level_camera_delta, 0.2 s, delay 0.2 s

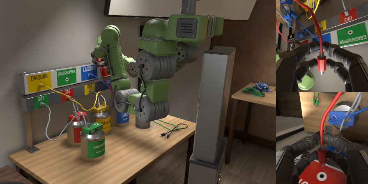R -136 383 1742, 29 87 41, -53 50 -69, 2, tips 18 -9 148, 18 9 148, -18 14 146, -18 -13 146. L -198 246 1370, -31 62 72, -94 -8 -34, 3, tips 18 7 147, 18 -11 148, -18 -14 146, -18 14 146. Base. Camera 767, 1 28 96, 100 -4 0

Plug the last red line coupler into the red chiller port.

R498499501499501499498t500523488i500471483m500474487r500526487 L500500500500500500497t500481491i500527486m500524489r500477489 B500500500
